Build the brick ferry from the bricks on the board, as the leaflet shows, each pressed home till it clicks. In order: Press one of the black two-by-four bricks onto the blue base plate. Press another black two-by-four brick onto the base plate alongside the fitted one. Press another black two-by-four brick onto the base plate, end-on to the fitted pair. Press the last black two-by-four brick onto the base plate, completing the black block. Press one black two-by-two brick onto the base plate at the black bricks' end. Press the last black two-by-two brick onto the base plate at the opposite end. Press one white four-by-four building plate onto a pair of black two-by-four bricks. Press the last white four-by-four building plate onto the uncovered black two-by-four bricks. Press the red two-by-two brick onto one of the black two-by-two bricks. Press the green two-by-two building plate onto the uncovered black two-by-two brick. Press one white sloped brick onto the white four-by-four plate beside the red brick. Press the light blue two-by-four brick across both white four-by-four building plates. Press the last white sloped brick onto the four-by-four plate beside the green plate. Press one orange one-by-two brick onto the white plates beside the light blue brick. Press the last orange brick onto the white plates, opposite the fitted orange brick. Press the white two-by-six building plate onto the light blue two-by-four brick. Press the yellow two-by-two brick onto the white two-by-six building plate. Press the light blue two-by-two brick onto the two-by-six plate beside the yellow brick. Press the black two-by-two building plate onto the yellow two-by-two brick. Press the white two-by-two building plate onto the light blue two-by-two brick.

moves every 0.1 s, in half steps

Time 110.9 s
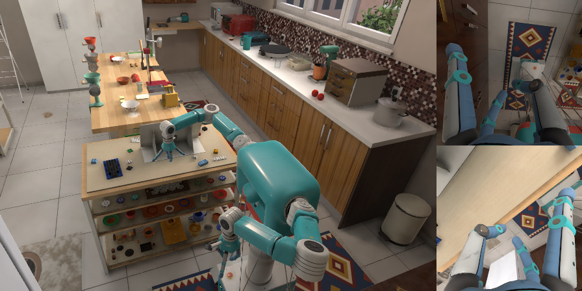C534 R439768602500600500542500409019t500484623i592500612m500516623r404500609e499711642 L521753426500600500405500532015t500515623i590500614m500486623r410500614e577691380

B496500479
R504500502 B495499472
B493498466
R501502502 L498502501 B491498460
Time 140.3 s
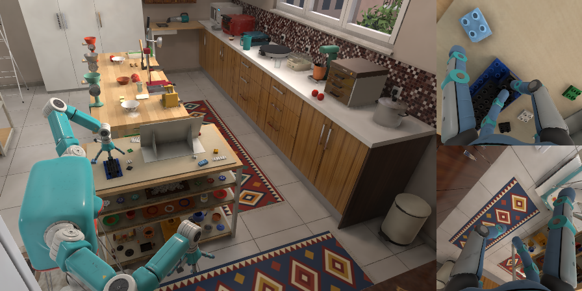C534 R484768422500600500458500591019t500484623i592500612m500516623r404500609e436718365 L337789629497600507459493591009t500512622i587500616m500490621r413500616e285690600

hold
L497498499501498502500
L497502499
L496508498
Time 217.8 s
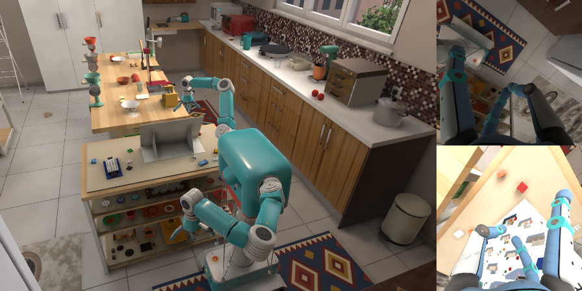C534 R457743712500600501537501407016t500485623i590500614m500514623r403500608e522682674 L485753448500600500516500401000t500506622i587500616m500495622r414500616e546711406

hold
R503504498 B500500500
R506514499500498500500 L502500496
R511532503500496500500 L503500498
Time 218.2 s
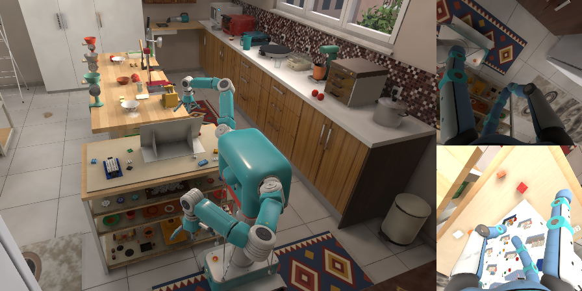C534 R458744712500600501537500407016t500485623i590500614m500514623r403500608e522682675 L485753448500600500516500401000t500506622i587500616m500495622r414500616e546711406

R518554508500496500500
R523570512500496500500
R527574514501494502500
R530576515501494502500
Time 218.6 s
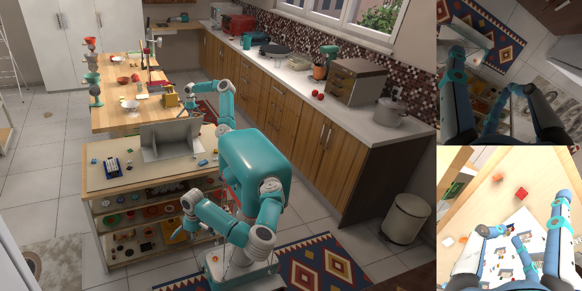C534 R461756715500600500540500408016t500485623i590500614m500514623r403500608e523684676 L485753448500600500516500401000t500506622i587500616m500495622r414500616e546711406

R530576515500494500500
R530576515500494500500e479534519
R530574515500494500500e477536520
R530568515500494500500e473534518
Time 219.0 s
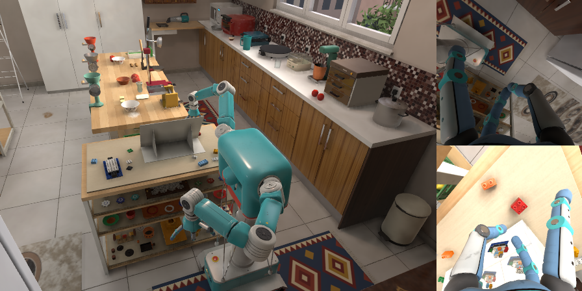C534 R468775719500600500545500411016t500485623i590500614m500514623r403500608e522687678 L485752448500600500516500401000t500506622i587500616m500495622r414500616e546711406

R526556513500496500500
R521540509500496500500
R516526504500496500500
R510514501
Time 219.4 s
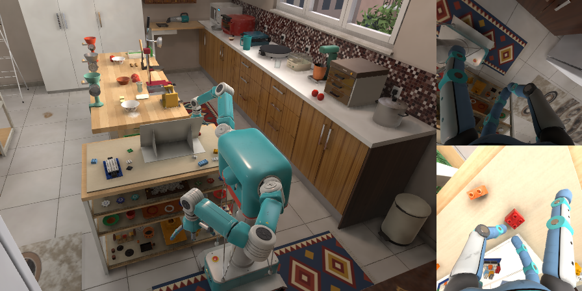C534 R472784722500600500548500412016t500485623i590500614m500514623r403500608e520690679 L485753448500600500516500401000t500506622i587500616m500495622r414500616e546711406

hold
hold
hold
hold
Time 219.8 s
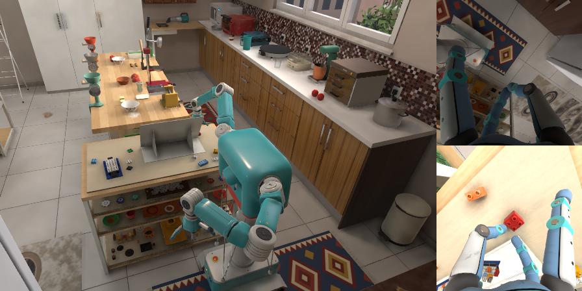C534 R473785722500600500548500412016t500485623i590500614m500514623r403500608e520691680 L485753448500600500516500401000t500506622i587500616m500495622r414500616e546711406

hold
R506498494
hold
hold
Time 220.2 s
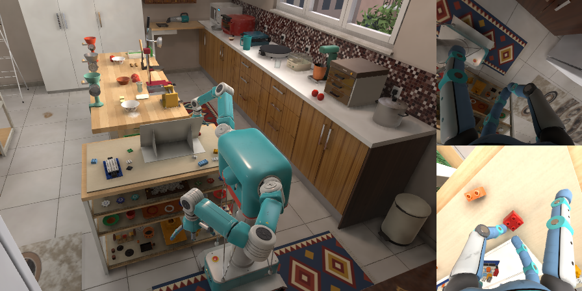C534 R473785722500600500548500412016t500485623i590500614m500514623r403500608e520690679 L485753448500600500516500401000t500506622i587500616m500495622r414500616e546711406

R503498494
hold
hold
R507506496
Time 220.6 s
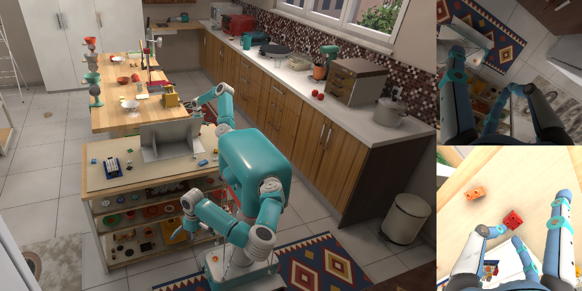C534 R473785722500600500548500412016t500485623i590500614m500514623r403500608e520690679 L485753448500600500516500401000t500506622i587500616m500495622r414500616e546711406

R512516497
R512524497
R512528497
R510524497 Lm500502498
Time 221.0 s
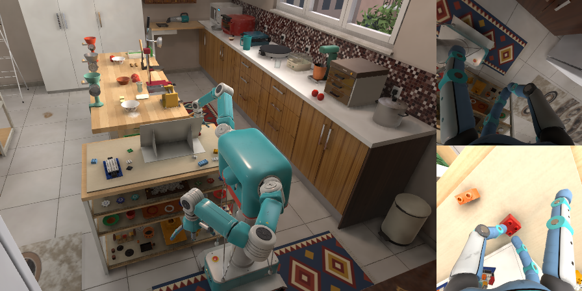C534 R475790722500600500548500412016t500485623i590500614m500514623r403500608e519691680 L485753448500600500516500401000t500506622i587500616m500495622r414500616e546711406

R504514495
R503506494
hold
Lm500503499
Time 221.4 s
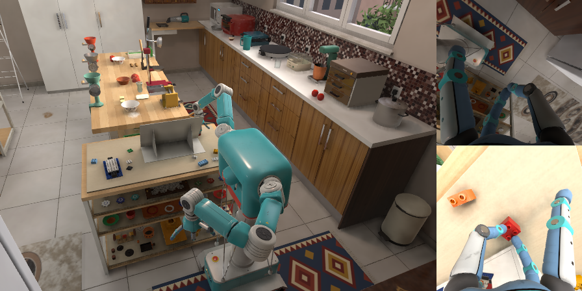C534 R476792722500600500548500412016t500485623i590500614m500514623r403500608e518692680 L485753448500600500516500401000t500505622i587500616m500495622r414500616e546711406

Rt500502500i506500494m500499500
Rt500505500m500495500
hold
Rt500501499m500498499
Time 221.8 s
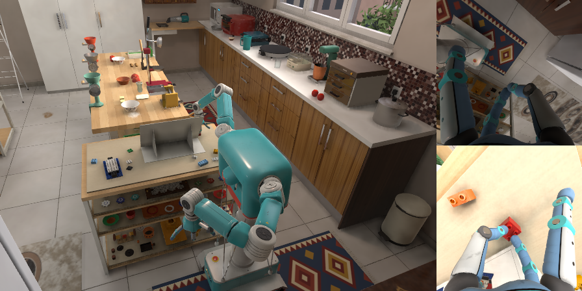C534 R476792722500600500548500412010t500489623i592500612m500512623r403500608e518692680 L485753448500600500516500401000t500505622i587500616m500495622r414500616e546711406

Rt500505498i503500497m500493497r502500502
Rt500504498i501500499m500494497r504500503
Ri500500499r504500504
Ri500500499r503500503
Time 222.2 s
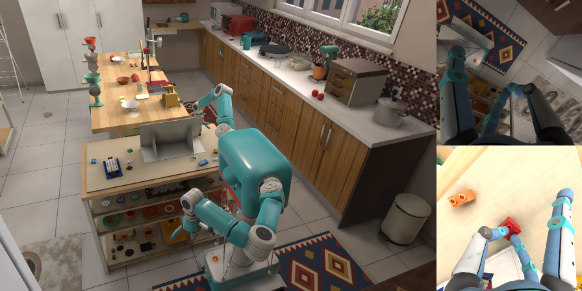C534 R476792722500600500548500412008t500490623i590500613m500511623r407500611e518692680 L485753448500600500516500401000t500505622i587500616m500495622r414500616e546711406

Ri501500499r505500504
Ri502500499r503500502
hold
hold
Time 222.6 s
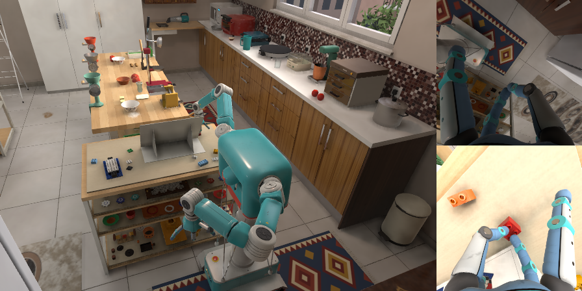C534 R476792722500600500548500412008t500490623i590500614m500511623r413500616e518692680 L485753448500600500516500401000t500505622i587500616m500495622r414500616e546711406

R502496496
R502492496
R498480492500502500500i499500500r496500497
R489470485
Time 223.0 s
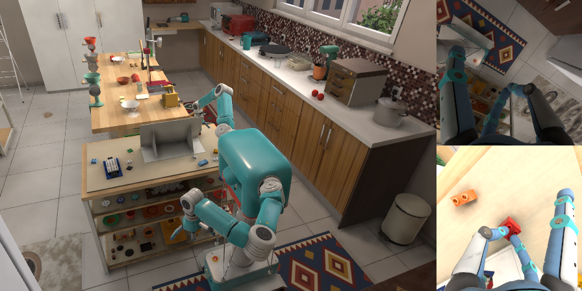C534 R475790722500600500548500412008t500490623i590500613m500511623r414500617e519691680 L485753448500600500516500401000t500505622i587500616m500495622r414500616e546711406

R477458476500502500500i498500502
R462448467t500504498i496500503m500494497
R449442456500502500500e488502500
R439442450i498500501
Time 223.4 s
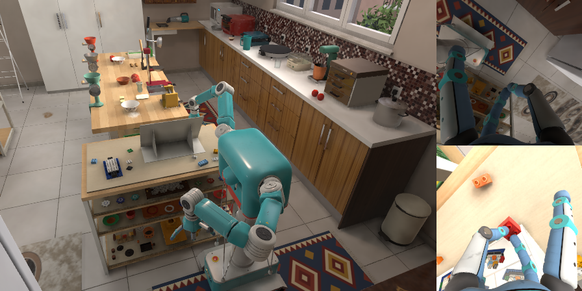C534 R467779716500600501547501412008t500490623i587500616m500511623r412500616e520688678 L485753448500600500516500401000t500505622i587500616m500495622r414500616e546711406

R439442450498502501500i499500501m500493497r498500499
R446444455i498500501
R461454465501502502500i498500501r499500499
R475470477t500505498i499500500
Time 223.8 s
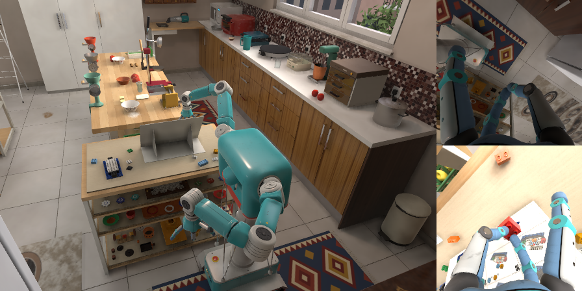C534 R455768707499600501546501411008t500490623i585500617m500511623r411500615e518687677 L485753448500600500516500401000t500505622i587500616m500495622r414500616e546711406

R489484488i498500501r501500501
Rm500493496r503500502
R502498496m500492496
Ri498500501r501500501
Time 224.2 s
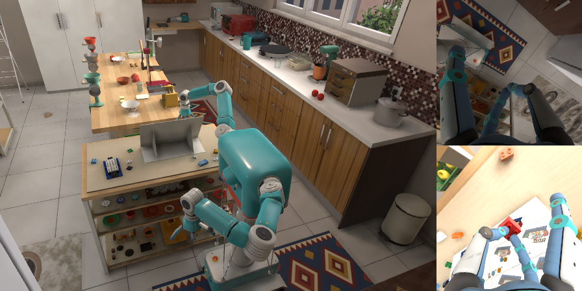C534 R453766706499600501545501411008t500490623i583500618m500511623r414500616e518686677 L485753448500600500516500401000t500505622i587500616m500495622r414500616e546711406

Rr501500501
R501494497t500506497i498500501e479502503 L501496497
R501482497m500492496r499500500e474482499 L502482499e479488508
R503468498e472462495 L503468498e479478508
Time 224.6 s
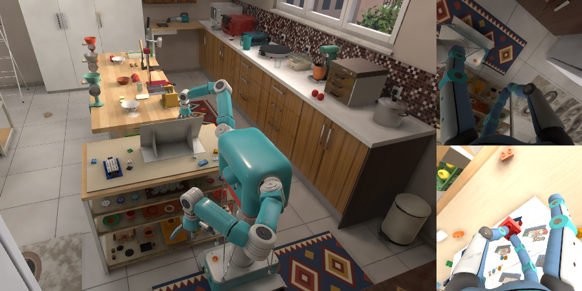C534 R453764706499600501545501411007t500490623i581500619m500511623r414500617e517683676 L485750448500600500516500401000t500505622i587500616m500495622r414500616e546710406

R503454498498500501500i498500501m500491496r499500499e474454494 L503458498e480466509
R503446498e476454495 L502448496e478460510
R502452496e478460499 L501452497e478462510
R502458496m500491495r498500499e479466503 L501462497e480462509
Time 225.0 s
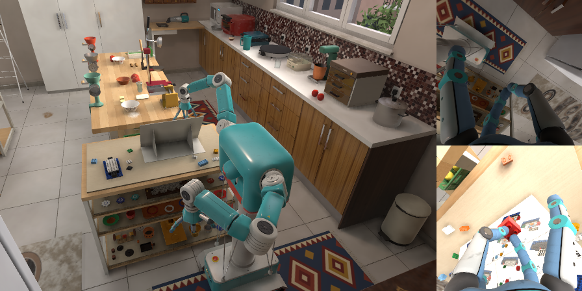C534 R453753706499600500545501411007t500490623i580500620m500510623r416500618e515671674 L485740448500600500516500401000t500505622i587500616m500495622r414500616e546702406

R502458496e480468505 L502462499e480462509
R501460497e478470506 L502462499e480462509
R501460497e478470506 L502462496e480462509
R502458496e479468503 L502462496e480462509
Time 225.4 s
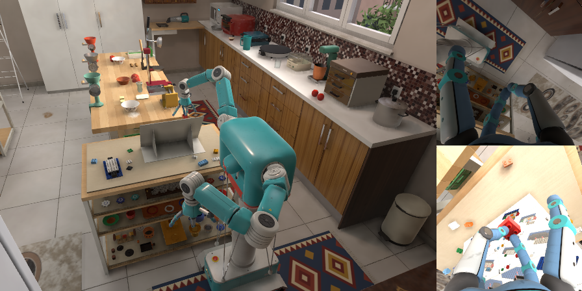C534 R453745706499600500545501411007t500490623i580500620m500510623r414500617e514660673 L485731448500600500516500401000t500505622i587500616m500495622r414500616e546695407

R502460496e479470503 L501462497m500504499e478462510
R502466496e478474506 L502470499e478466510
R502478496e475482508 L502482499m500504498e479476508
Re476498507
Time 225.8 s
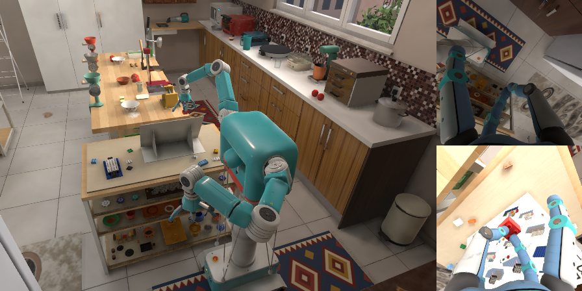C534 R453738706499600500545501411007t500490623i580500620m500510623r413500616e512650671 L485724448500600500516500401000t500505622i587500616m500495623r414500616e546688407

hold
R501500497 Lm500503498
hold
R503498498
